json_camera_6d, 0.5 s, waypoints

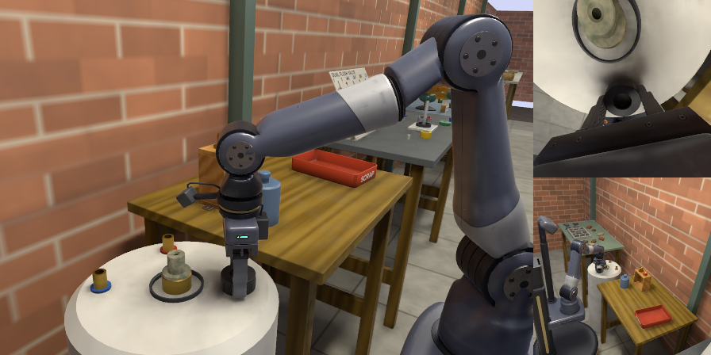R -48 166 668, -4 94 34, -15 -35 93, 57. Base. Camera 402, 5 -94 -34
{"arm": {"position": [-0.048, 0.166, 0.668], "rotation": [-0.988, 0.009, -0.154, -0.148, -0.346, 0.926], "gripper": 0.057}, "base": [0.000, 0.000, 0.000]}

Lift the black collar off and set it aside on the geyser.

{"arm": {"position": [-0.048, 0.168, 0.669], "rotation": [-0.988, 0.010, -0.156, -0.149, -0.346, 0.926], "gripper": 0.072}, "base": [0.000, 0.000, 0.000]}
